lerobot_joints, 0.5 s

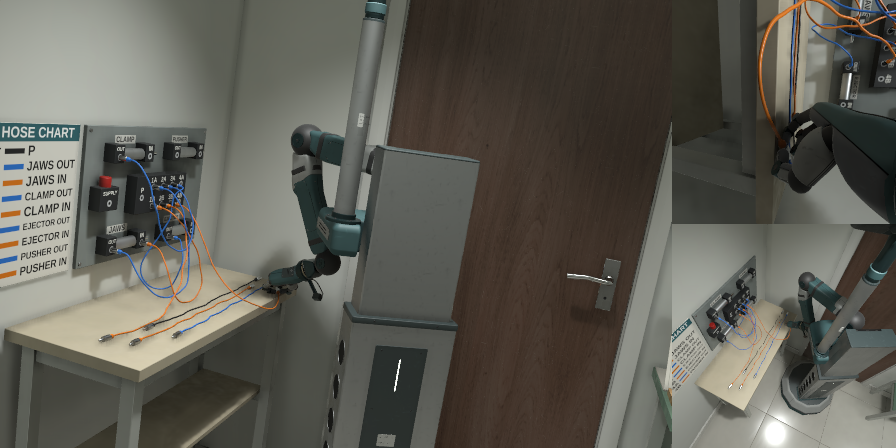R joints -44 75 133 -87 -56, 353 252 3, 71 -1 -70, 8 99 7, 0, tips 16 36 105, 21 58 107, 6 34 76. Torso joints 746. Base. Camera -1652 522 602, 96 -20 -18, -18 -97 15
{"j1.pos": -43.5, "j2.pos": 75.0, "j3.pos": 133.2, "j4.pos": -87.3, "j5.pos": -55.9, "grip.pos": 0, "thumb_x.pos": 16.2, "thumb_y.pos": 35.5, "thumb_z.pos": 104.8, "index_x.pos": 21.3, "index_y.pos": 57.8, "index_z.pos": 107.3, "middle_x.pos": 5.6, "middle_y.pos": 34.2, "middle_z.pos": 76.4, "t1.pos": 746.1, "forward.pos": 0.0, "left.pos": 0.0, "turn_left.pos": 0.0}

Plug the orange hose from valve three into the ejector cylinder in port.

{"j1.pos": -45.2, "j2.pos": 69.2, "j3.pos": 134.0, "j4.pos": -80.9, "j5.pos": -59.5, "grip.pos": 0, "thumb_x.pos": 19.1, "thumb_y.pos": 47.5, "thumb_z.pos": 99.3, "index_x.pos": 21.3, "index_y.pos": 51.8, "index_z.pos": 104.3, "middle_x.pos": 5.5, "middle_y.pos": 34.0, "middle_z.pos": 76.4, "t1.pos": 746.1, "forward.pos": 0.2, "left.pos": 0.0, "turn_left.pos": 0.0}
